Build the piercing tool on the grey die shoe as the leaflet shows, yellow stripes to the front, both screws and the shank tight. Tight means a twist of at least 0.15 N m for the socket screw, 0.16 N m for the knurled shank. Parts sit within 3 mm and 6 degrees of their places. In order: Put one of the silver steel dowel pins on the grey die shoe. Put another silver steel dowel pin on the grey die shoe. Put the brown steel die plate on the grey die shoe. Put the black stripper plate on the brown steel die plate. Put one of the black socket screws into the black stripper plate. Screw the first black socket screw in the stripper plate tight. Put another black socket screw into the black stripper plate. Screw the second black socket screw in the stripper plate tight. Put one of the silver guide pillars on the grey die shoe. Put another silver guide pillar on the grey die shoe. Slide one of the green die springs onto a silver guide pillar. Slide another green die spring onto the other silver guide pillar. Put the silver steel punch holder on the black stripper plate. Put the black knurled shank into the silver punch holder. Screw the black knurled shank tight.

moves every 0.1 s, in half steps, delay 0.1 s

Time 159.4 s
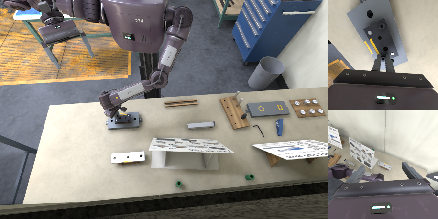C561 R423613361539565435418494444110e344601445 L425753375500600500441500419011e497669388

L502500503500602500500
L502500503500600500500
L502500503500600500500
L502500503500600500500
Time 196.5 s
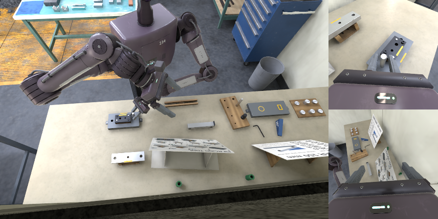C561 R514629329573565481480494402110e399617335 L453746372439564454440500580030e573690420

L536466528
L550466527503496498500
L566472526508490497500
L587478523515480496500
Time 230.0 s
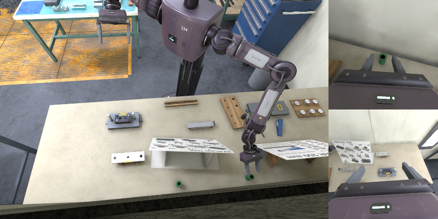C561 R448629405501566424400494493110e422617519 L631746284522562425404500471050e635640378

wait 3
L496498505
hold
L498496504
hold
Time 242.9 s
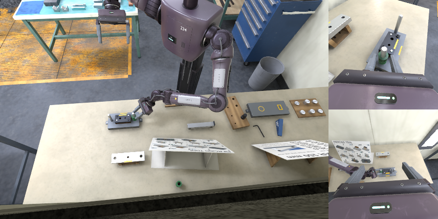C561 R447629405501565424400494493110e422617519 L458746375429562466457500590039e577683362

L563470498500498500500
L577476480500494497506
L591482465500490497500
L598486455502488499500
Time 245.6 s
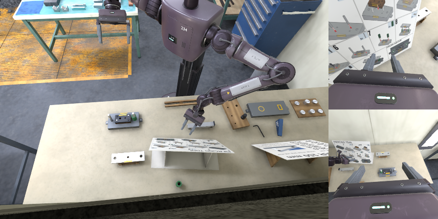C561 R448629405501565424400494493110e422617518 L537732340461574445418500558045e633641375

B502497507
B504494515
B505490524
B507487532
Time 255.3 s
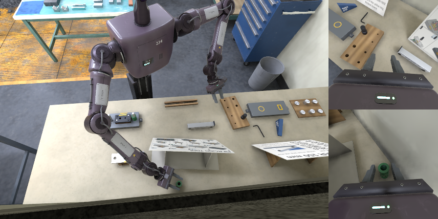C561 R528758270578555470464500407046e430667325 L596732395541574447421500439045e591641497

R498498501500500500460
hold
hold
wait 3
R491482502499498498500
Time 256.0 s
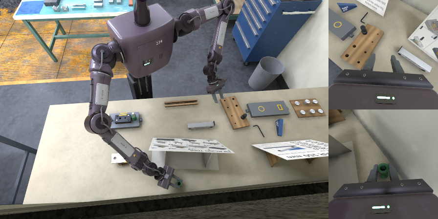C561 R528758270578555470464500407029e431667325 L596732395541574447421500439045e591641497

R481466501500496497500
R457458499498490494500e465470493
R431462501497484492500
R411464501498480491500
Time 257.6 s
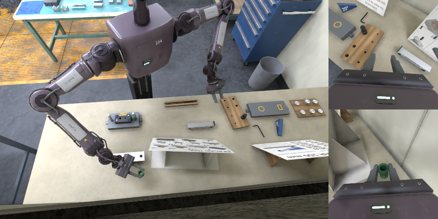C561 R476737281578555470465500406029e381646342 L596732395541574447421500439045e591641497

hold
B500500499
B499500493
B497500481
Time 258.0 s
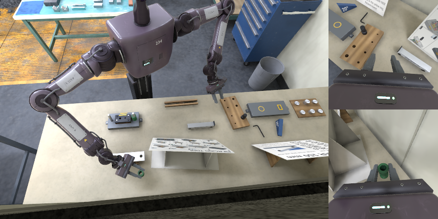C561 R473737282578555469463500407029e380646343 L596732393540574446420500440045e591641496

B495500468
B494500456
B493500445
B492500436
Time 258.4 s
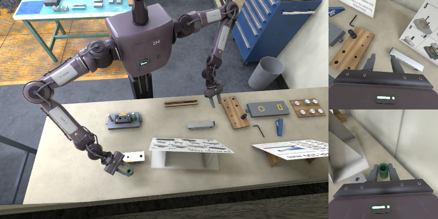C561 R452737285573555460452500412029e367646357 L587732380533574442413500451045e596641483

B490500431
B490500427
B490500426
B490501428
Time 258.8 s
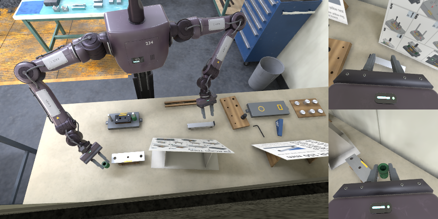C561 R416737296563555445434500425029e349646386 L569732360520574436404500471045e600641458

B490500432
B492500439
B493500447
B494500458
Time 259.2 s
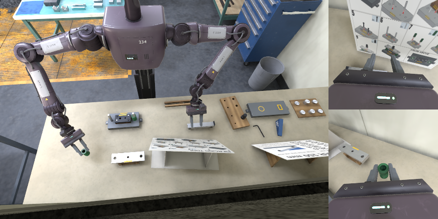C561 R388737313551554434421500439029e339646413 L550732346507574433401500490045e599641436

B496500471
B498500484
hold
hold
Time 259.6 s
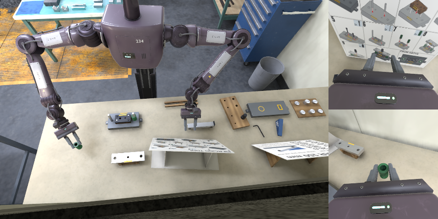C561 R380737319547554431417500444029e337646422 L543732343503574433400500495045e598641429

hold
hold
hold
R507500520500498500500
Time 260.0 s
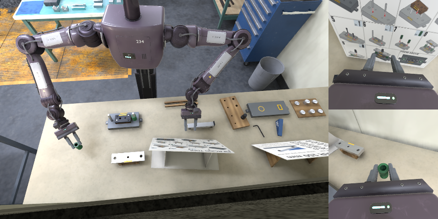C561 R380737319547555431418500443029e337646422 L544732343503574433400500495045e598641430

R515502541499496498500
R526504563499492498500
R536502578497488500500
R547494590499484498500
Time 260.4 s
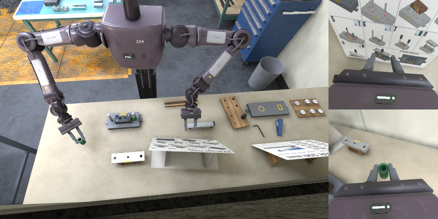C561 R385738331551554433421499439029e336645429 L544732343503574433400500495045e598641430

R557484594499478498500
R565472594499474498500
R570464590500472500500
R572458584501468502500
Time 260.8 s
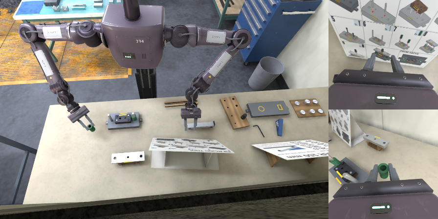C561 R399732351563553443433499426029e335642442 L544732343503574433400500495045e598641430

R573454578501466502500
R568460572502468499500
R560470560502472499500
R542488543501478502500
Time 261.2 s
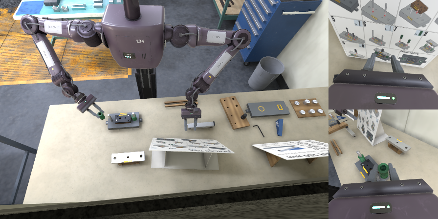C561 R413724366574554459452500412029e336639450 L544732343503574433400500495045e598641430

R526506525501486502500
R512514513
R504512505
R500506503
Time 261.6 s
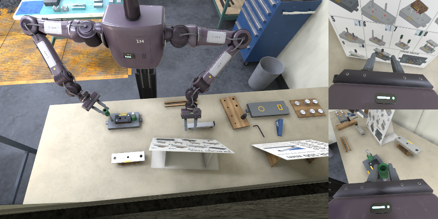C561 R417726369576555464457500410029e336640447 L544732342503574433400500495045e598641430

hold
hold
hold
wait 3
R501500502
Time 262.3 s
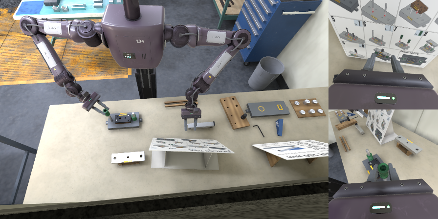C561 R417727369576555464457500410029e336640447 L544732343503574433400500495045e598641430

R506504501
R507506500
R506506498
R503508500498500501500
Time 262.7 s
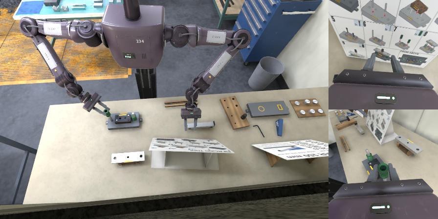C561 R418728369576555464457500410029e336640445 L544732343503574433400500495045e598641430

R500508503
R500508503
R501510504
R500510503
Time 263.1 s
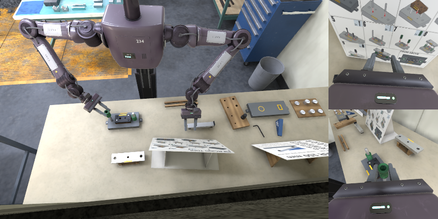C561 R418730369576555464457499410029e335641443 L544732343503574433400500495045e598641430

hold
R501500502
hold
hold
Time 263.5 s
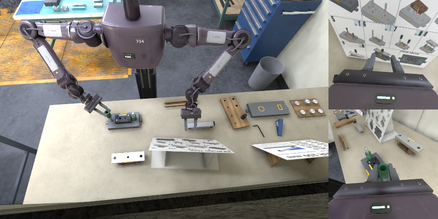C561 R418731369575555464457499410029e335641443 L544732343503574433400500495045e598641430

R500510503
R500524503
R501534502
R498540501
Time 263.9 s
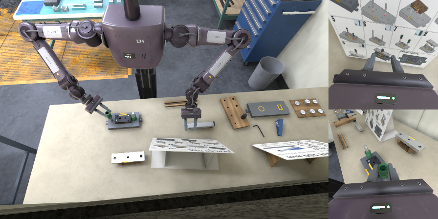C561 R418736369576555464457499410029e335643439 L544732343503574433400500495045e598641430

R498542501
R500542503
R500540503
R500538503
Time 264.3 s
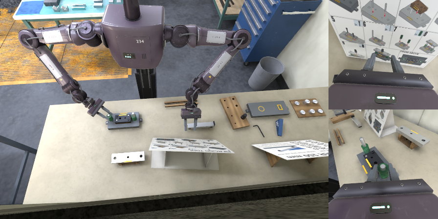C561 R418746369576555464457499410029e336647431 L544732343503574433400500495045e598641430

R501530502
R501520502
R500508503
hold
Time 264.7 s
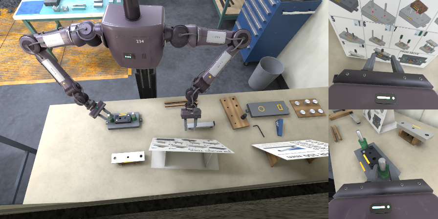C561 R418750369576555464457499410029e336649428 L544732343503574433400500495045e598641430

R500502503500500500500
hold
R501502502500500500510
R501500502
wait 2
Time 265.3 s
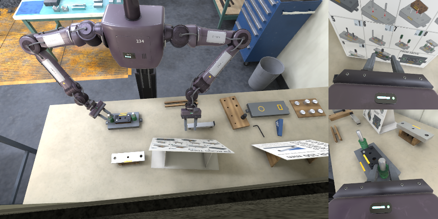C561 R418750369576554464457499410039e336649428 L544732343503574433400500495045e598641430

hold
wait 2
R500498503
hold
hold
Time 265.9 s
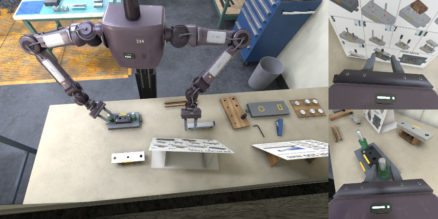C561 R418750369576554464457499410039e336649428 L544732343503574433400500495045e598641430

R486488508
R472478516
R464470519
R464464519500500503500
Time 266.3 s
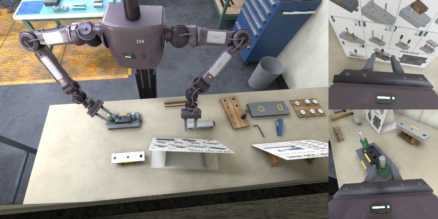C561 R413746371576554464457499410039e335645434 L544732343503574433400500495045e598641430

R472448506500498507500
R488434491501494514537
R511438464502492523500
R529448441503490530500
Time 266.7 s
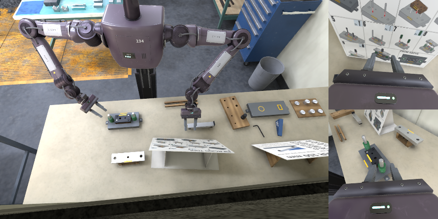C561 R410734369570563466460495408039e336640444 L544732343503574433400500495045e598641430

R544464425503488535500
R552480416503486538500
R556490414504484539500
R557496416506484538500
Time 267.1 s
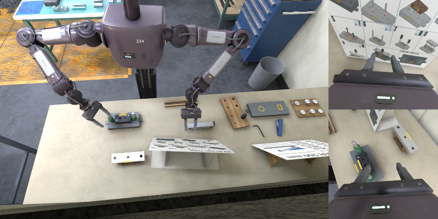C561 R421729351553581475473489404076e337646420 L544732342503574433400500495045e598641429

R557500416507484537500e562504335
R558504417507484537500e587490336
R559508419507484537500
R558512420509482536500
